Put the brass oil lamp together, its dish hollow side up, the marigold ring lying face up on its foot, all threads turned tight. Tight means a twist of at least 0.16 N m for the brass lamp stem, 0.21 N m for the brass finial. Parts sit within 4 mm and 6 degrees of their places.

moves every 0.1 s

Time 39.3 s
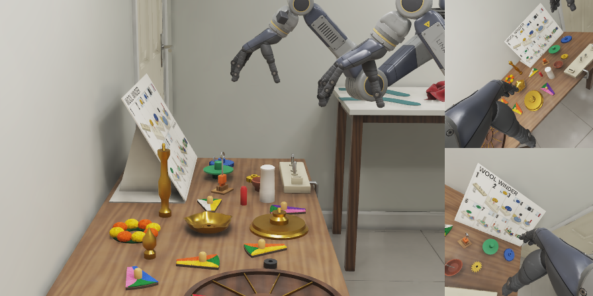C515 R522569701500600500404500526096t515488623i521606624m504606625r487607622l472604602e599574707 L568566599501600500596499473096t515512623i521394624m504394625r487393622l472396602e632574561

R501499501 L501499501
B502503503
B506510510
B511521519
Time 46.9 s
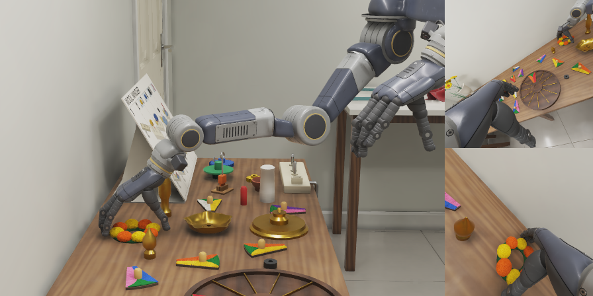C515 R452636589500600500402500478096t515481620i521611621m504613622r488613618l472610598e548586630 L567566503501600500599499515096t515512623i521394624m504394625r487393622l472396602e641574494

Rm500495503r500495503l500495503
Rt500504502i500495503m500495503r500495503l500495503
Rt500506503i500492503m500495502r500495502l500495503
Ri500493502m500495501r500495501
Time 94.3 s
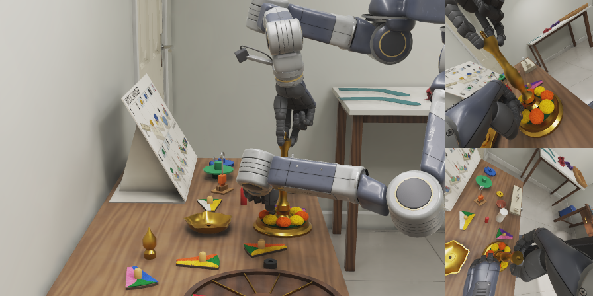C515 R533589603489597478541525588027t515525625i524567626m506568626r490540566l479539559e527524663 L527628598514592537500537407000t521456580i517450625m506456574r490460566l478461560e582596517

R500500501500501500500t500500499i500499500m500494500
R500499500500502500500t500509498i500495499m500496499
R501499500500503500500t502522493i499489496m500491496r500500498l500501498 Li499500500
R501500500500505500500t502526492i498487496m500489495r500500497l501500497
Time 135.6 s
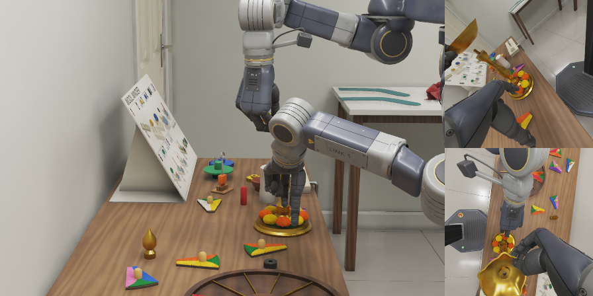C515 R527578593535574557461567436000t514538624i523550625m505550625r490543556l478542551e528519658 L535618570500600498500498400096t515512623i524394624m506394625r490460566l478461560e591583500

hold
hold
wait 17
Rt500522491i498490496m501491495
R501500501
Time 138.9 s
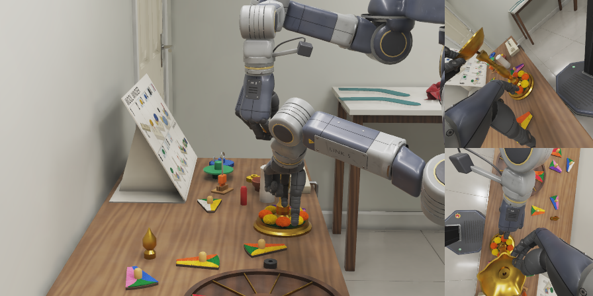C515 R527582592534576556460566436000t514538624i524550625m506550625r490543556l478542551e527522658 L535618570500600498500498400096t515512623i524394624m506394625r490460566l478461560e591583500

R501501501
hold
hold
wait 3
R502498502
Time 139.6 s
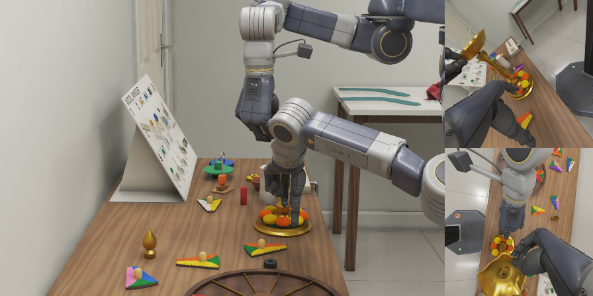C515 R527583592534575556460566436000t514538624i524550625m506550625r490543556l478542551e527522658 L535618570500600498500498400096t515512623i524394624m506394625r490460566l478461560e591583500

hold
hold
hold
hold
hold
hold
hold
hold
hold
hold
hold
Rt501522491
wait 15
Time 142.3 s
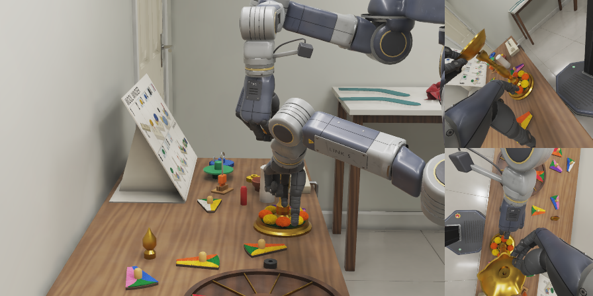C515 R527583592534576556460566436000t514538624i524550625m506550625r490543556l478542551e527522659 L535618570500600498500498400096t515512623i524394624m506394625r490460566l478461560e591583500

R501501501e501497500
R501502501t502522491i497490495e501497500
R501503502e500501502
R501503502
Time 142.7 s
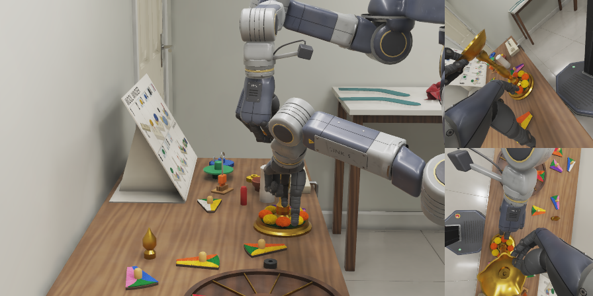C515 R527584592534576556460565436000t514538624i524549625m506550625r490543556l478542551e527521659 L535618570500600498500498400096t515512623i524394624m506394625r490460566l478461560e591583500

R501502502500500500500
R501502501
hold
hold
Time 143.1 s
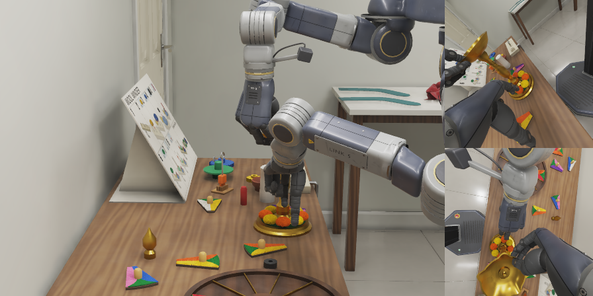C515 R527585592534576556460565435000t514538624i525549624m506550625r490543556l478542551e527522659 L535618570500600498500498400096t515512623i524394624m506394625r490460566l478461560e591583500

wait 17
Rt503522490i496489495
hold
hold
hold
hold
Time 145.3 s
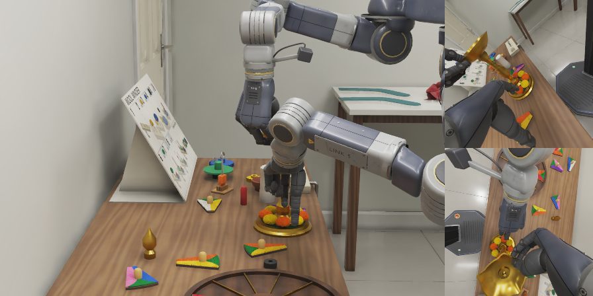C515 R527585592534576556460565435000t515538624i525549624m506550625r490543556l478542551e527522659 L535618570500600498500498400096t515512623i524394624m506394625r490460566l478461560e591583500

hold
hold
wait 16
L500499501500499500500t500497501i500503501m500501500
L496499499500497500500t500486501i500512501m500509500
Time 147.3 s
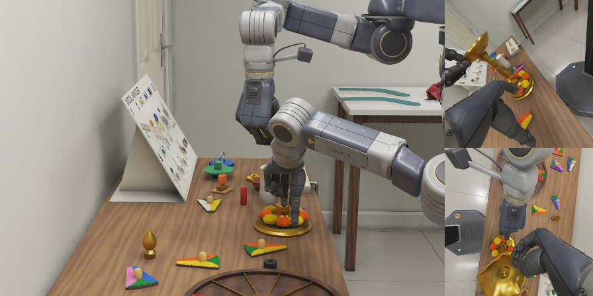C515 R527585592534576556460565436000t515538624i525549624m506550625r490543556l478542551e527522659 L535618570501600499501499400096t515511623i524396625m506394625r490460566l478461560e591583500

L489498496500493500500t500483501i500514501m500512500
L477497492500487500500i500512500m500512500
L467496488500482501500t500488500i500511500m500512500
L460496485500477501500t500487500i500512500m500512500e491494500
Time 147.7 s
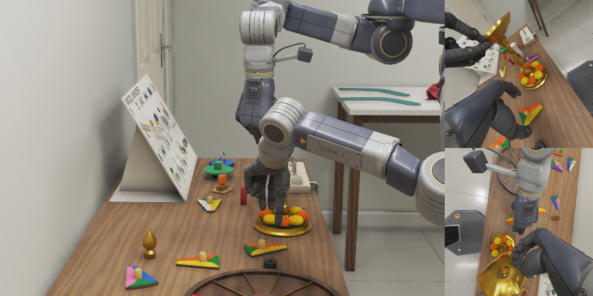C515 R527585592534576556460565436000t515538624i525549624m506550625r490543556l478542551e527522659 L523617566501600499523499403066t515493624i524413626m506410625r490460566l478461560e589583500

L456495484500475500500t500486500i500512500m500512500e488492500
L454495483500474501500t500495500i500510500m500512500e486493502
L454495483500474501500t500498500i500505500m500505500e485494504
L454495484500473501500t500498500i500504500m500505500e482492505
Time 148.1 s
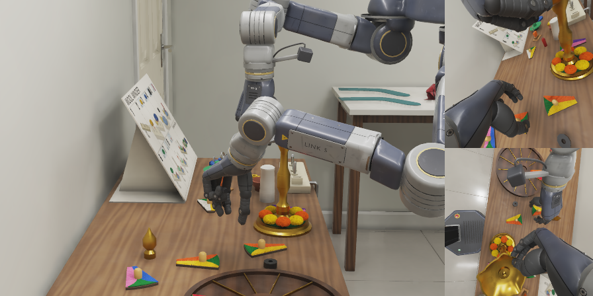C515 R527585592534576556460565436000t515538624i525549624m506550625r490543556l478542551e527522659 L502615558501600500559499419046t515484624i524424626m506422625r490460566l478461560e583580501

L454495486500473501500m500503500e480490506
L453494491500473501500t500498500i500503500m500502500e475489509
L451494498500473501500t500490499i500506499m500506499r500500498l501499498e471488514
L451495506500472501500t500499500i500499500m500501500r499500500l501500500e467487520
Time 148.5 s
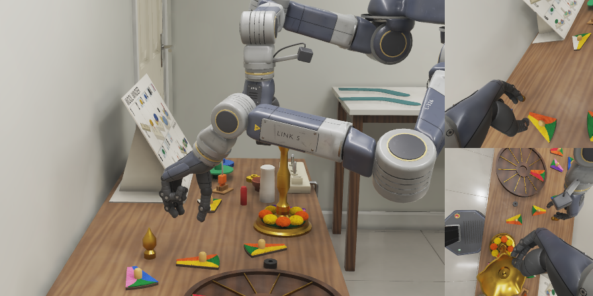C515 R527585592534576556460565436000t515538624i525549624m506550625r490543556l478542551e527522659 L481613555501600501587499450035t515478624i524429625m506426625r490460565l479461559e573575505

L453496512499473501500i500498500r500500501e465486525
L459499515499474501500r500500501l500500501e467488528
L466503514499476502500e473491527
L480508509500483502500
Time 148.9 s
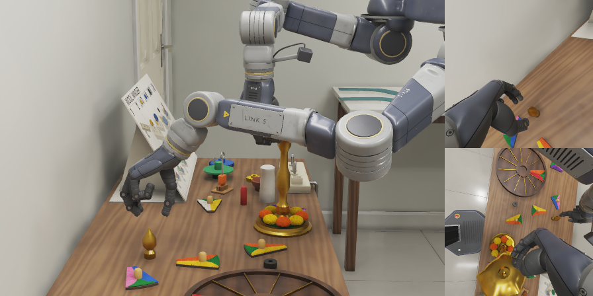C515 R527585592534576556460565435000t515538624i525549624m506550625r490543556l478542551e527522659 L464614561500600500599500484040t515480624i524426625m506426625r490460566l479461560e559570516

L494510504500490501500
L501507501
hold
hold
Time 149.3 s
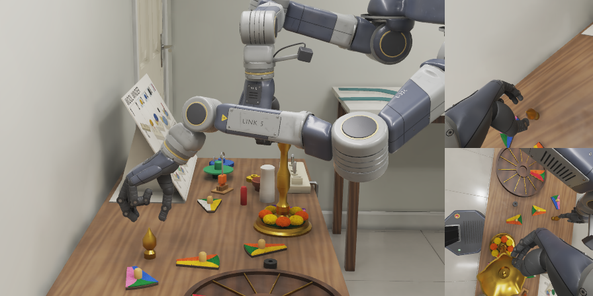C515 R527585592534576556460565436000t515538624i525549624m506550625r490543556l478542551e527522659 L463617561500600500600500490040t515481624i524426625m506426625r490460566l479461560e558570518

L501500501499499500500
hold
L502499501500500500500
hold
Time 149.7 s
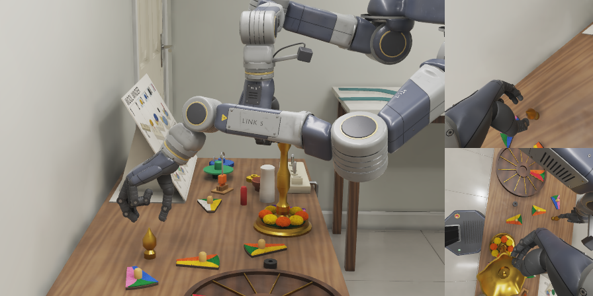C515 R527585592534576556460565435000t515538624i525549624m506550625r490543556l478542551e527522659 L463617561500600500600500491040t515481624i524426625m506426625r490460566l479461560e558570518

Rt501517494i496492496m500493496
Rt500506498i498497499m500497499 L501503501
R501499501500499500500t500499500i500501500m500501500 L501508500
Rt500498500i501502500m499502500 L501513500
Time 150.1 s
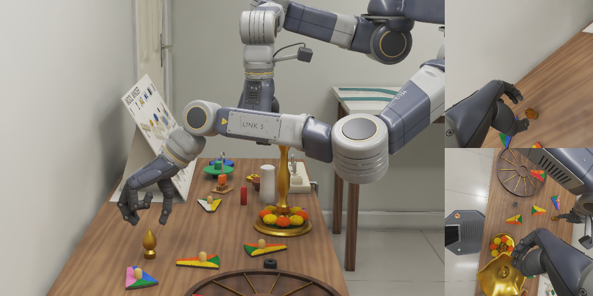C515 R527585592533576556461565435000t516536624i525551625m506551625r490543556l478542551e527522659 L463619561500600500600500491040t515481624i524426625m506426625r490460566l479461560e558571519

Rt500497500i501503500m500504500 L502516500
Rt500496500i501504500m500504500 L502518501
R501498500t500489500i502516501m500516500r500498504l500498504 L501518500
R499495498t500491500i500516500r500499504l500499503 L502515500
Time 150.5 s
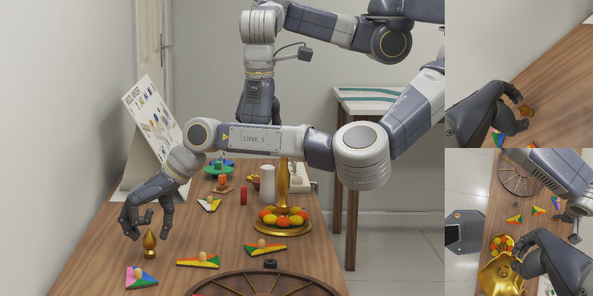C515 R527584592533576556461565435017t515529624i526560625m506561625r490542557l478541553e527522658 L464627560500600500600500491040t515481624i524426625m506426625r490460566l479461560e559575520

R497490494i499512500r500498507l501498506 L502509501
R494483489i497504500 L501504501
R492479485i498501500r500500504l500500503
R493481487r500500502l500500502 L501499500
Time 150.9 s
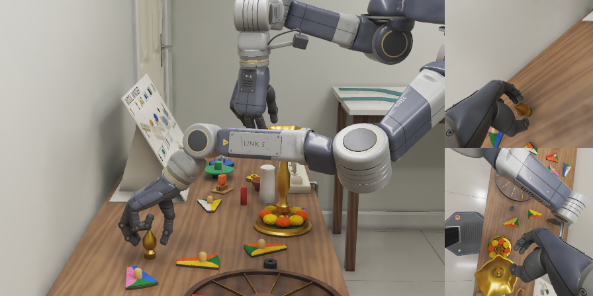C515 R524577587534576556461565435029t515525624i524568625m506569625r490541563l478540557e528520653 L464629561500600500600500491040t515481624i524426625m506426625r490460566l479461560e560576520

R496486491r500500502l500500502
R499493496r500500502
R500498500r500500502
hold
hold
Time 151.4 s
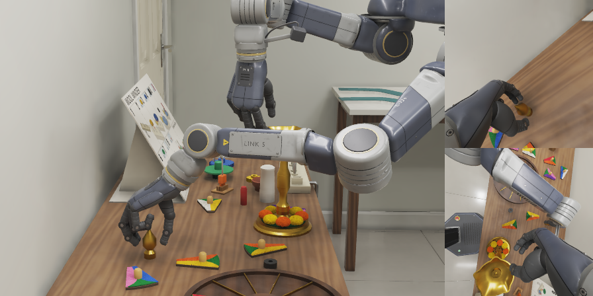C515 R522574585533576556461565435029t515525624i524568625m506569625r490541566l478539559e528519650 L464629561500600500600500491040t515481624i524426625m506426625r490460566l479461560e560576520

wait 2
Rt504502500i500504501m500501500
Rt528515497i502524500m501513504r500498506l501500501
Rt547535485i503548492m500542503r498509534l500500517
Rt547552469i503562478m499570487r494551554l493521541
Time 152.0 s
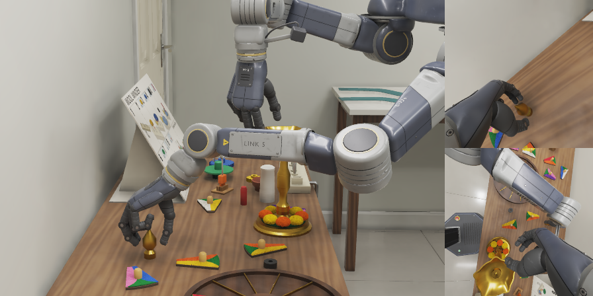C515 R522574585533576556461565435035t541537622i525591625m507583630r490539576l479538563e528519650 L464629561500600500600500491040t515481624i524426625m506426625r490460566l479461560e560576520

Rt522560457i501548476m498567476r493595532l482563538
Rt496550460i499524484m498543475r493596498l481582509
Rt486530477i499509492r498560477l485560490
Rt492510491i499500501m499504496
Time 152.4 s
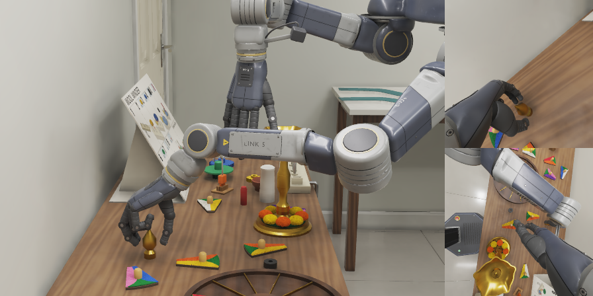C515 R522574585533576556461565435029t562600576i526637603m505650605r482639603l460614593e528519650 L464629560500600500600500491040t515481624i524426625m506426625r490460566l479461560e560576520

Rt497494505i494478516m499479515r501496503l498502498
Rt494478513i491445527m499431519r503451521l502483511
Rt484465513i492421520m501400488r506408502l512441509
Rt471456503i497434507m502417458r507409464l518424479
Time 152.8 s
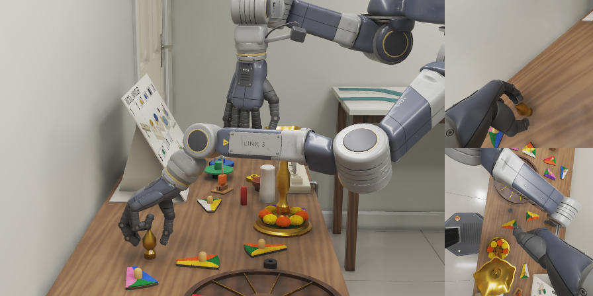C515 R522574585533576556461565435000t552584587i517591628m504585623r485595620l462597602e528519650 L464629560500600500600500491040t515481624i524426625m506426625r490460566l479461560e560576520

Rt471462494i500462498m502459455r505445451l515441460
Rt480475494i500489498r502484466l509477463
Rt491489496i500498500m501498493l504497485
Rt496495498i500499500m500500495r500499494l501500494
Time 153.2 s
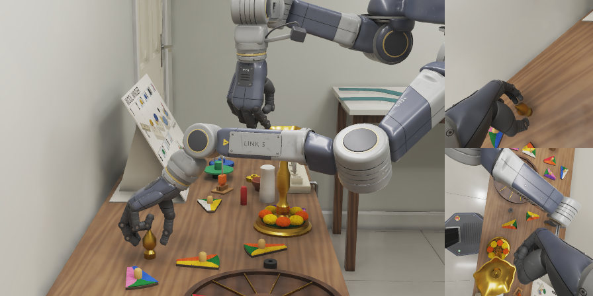C515 R522574585533576556461565435000t524547582i517554626m506544579r490540571l477538563e528519650 L464629561500600500600500491040t515481624i524426625m506426625r490460566l479461560e560576520

Rt497497499i501494498m500500496r500500495 Lt500495500i500505500m500505500
Rm500500497l500501497
Ri500496499 Lt500495500i500505500m500505500
Ri500498500 Lt500496500i500505500m500505500
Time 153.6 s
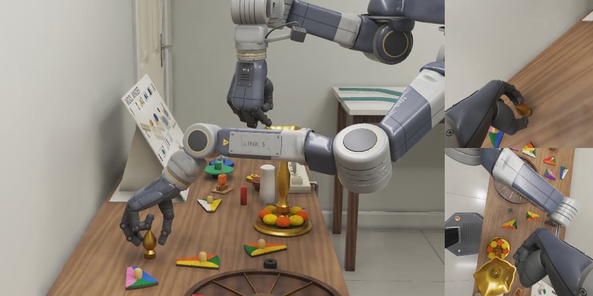C515 R522574585533576556461565435000t521544581i517548625m506544575r490540566l478539560e528519650 L464629560500600500600500491031t515476624i524430625m506430625r490460566l479461560e560576520

Lt500496500i500505500m500505500
Ri500499500 Lt500496500i500505500m500505500
Lt500496500i500501500m500505500
Lt499500500i500501500m500501500
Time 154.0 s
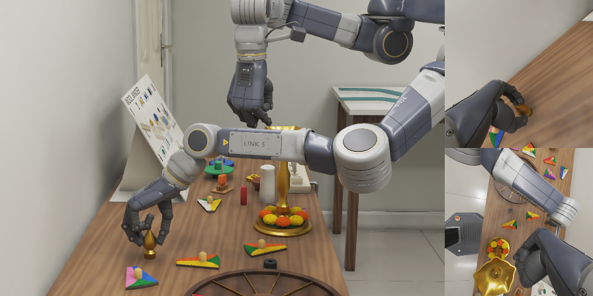C515 R522574585533576556461565435000t521544581i517547624m506543574r490540566l478539560e528519650 L464629561500600500600500491023t515473625i524434626m506435626r490460566l479461560e560576520

Lt500492498i499505499m500503499r500500499l500500499
Lt501484495i499510497m500507496r500500497l501500497
Li499509497
Lt502484495i499509497m500508497r500500497
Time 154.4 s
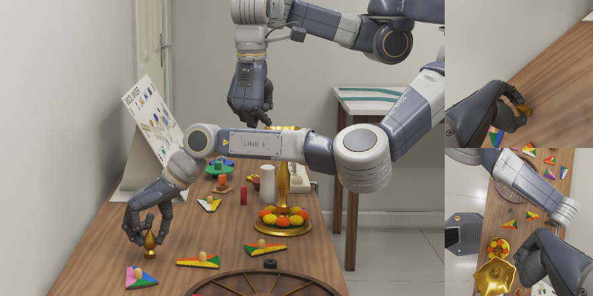C515 R522574585533576556461565435000t521544581i517548624m506543574r490540566l478539560e528519650 L464629560500600500600500491021t515471624i524435625m506436625r490460564l479461558e560576520

Lr500500497l501500497
Li498509498
Lt502483495m499508497r500500497
Li498510497r500500497l500500498
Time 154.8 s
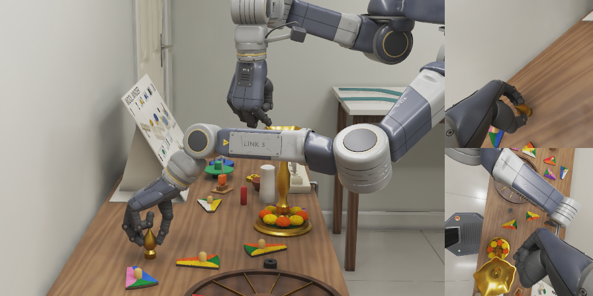C515 R523574585533576556461565435000t521544581i517548624m506543574r490540566l478539560e528519650 L464629560500600500600500491021t515471624i524435626m506436625r490460561l479461555e560576520

Li499510497l500500498
R500499504 Lm500508497r500499497l500500498
R499499511 Lt502482495i499510497l500499498
R498499523e499496521 L501496501
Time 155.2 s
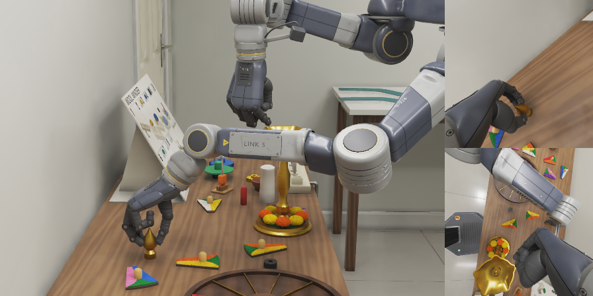C515 R522574587533576556461565435000t521544581i517548624m506543574r490540566l478539560e528519652 L464629560500600500600500491020t515471624i524435625m506436625r490459558l479461552e560576520

R496500536e500494534 L501490501t502481494m500509497r500499499
R494500547500501500500e501496543 L502481502500498500500i498511497l500499499
R493499552e504498547 L504474503500497500500t502480494r499499499
R493499554e507499548 L509468506500497500500t503479493i498512496m499510496r499499499l500499499e497488493
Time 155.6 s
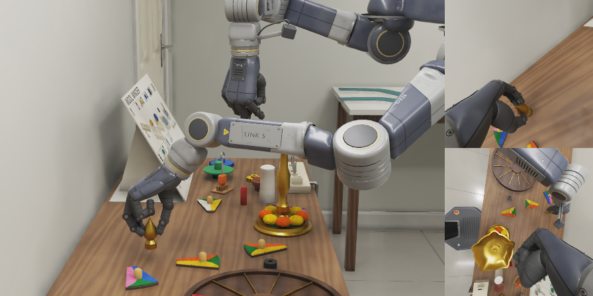C515 R519575605534576556460565435000t521544581i517548624m506543574r490540566l478539560e529517670 L464622561500600500600500493020t515471624i524435626m507436625r490459557l478459551e559574519

R493499554e511499547 L516466510500497500500t503478493r499499499e499488492
R493499554e513502545 L524466514500496500500r500499499l500499500e501491492
R493499554e513510543 L530466518500496500500e501493494
R493500554e514517542 L533466520500496500500e499493496
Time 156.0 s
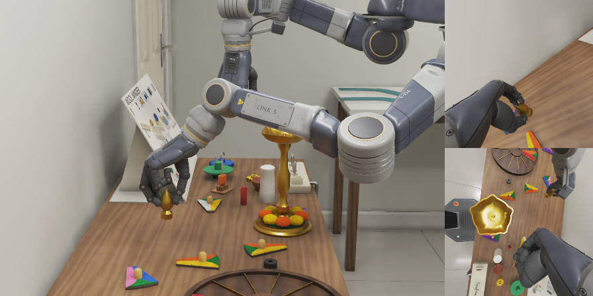C515 R516574629534576556460565435000t521544581i517548624m506543574r490540566l478539560e535518691 L474608567499600500600501499020t515471624i524436625m506437625r490457556l478458551e560570515

R493500553e516520539 L533466521500496499500e497491498
R493500551e517518535 L534467521500495499500e494490501
R493500548e517517530 L534466521500495499500e492488503
R495499539e515512522 L534466521500496499500e490487506
